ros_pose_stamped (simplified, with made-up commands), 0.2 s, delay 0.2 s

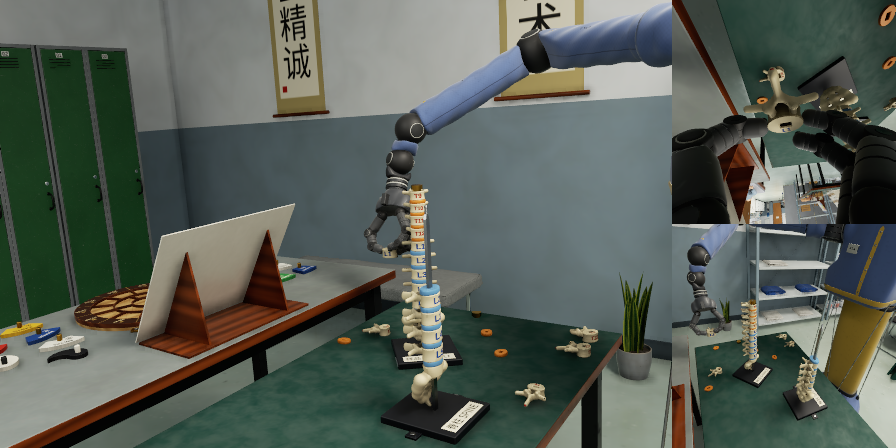R 824 -298 215, 4 48 -88, -94 32 13, 33, tips 0 -30 159, 15 30 161, -15 22 159. Base. Camera 304 1236 596, 39 -90 -18, -92 -38 -7
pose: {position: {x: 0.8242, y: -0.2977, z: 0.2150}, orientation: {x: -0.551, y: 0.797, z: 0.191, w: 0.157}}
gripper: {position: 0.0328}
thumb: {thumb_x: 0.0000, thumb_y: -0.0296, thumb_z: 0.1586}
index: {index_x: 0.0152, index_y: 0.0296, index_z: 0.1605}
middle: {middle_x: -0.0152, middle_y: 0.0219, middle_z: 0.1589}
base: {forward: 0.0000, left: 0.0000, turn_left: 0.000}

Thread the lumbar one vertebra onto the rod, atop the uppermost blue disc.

pose: {position: {x: 0.8267, y: -0.2480, z: 0.3073}, orientation: {x: -0.644, y: 0.719, z: 0.229, w: 0.130}}
gripper: {position: 0.0180}
thumb: {thumb_x: 0.0000, thumb_y: -0.0261, thumb_z: 0.1570}
index: {index_x: 0.0152, index_y: 0.0227, index_z: 0.1583}
middle: {middle_x: -0.0152, middle_y: 0.0218, middle_z: 0.1590}
base: {forward: 0.0000, left: -0.0001, turn_left: 0.000}
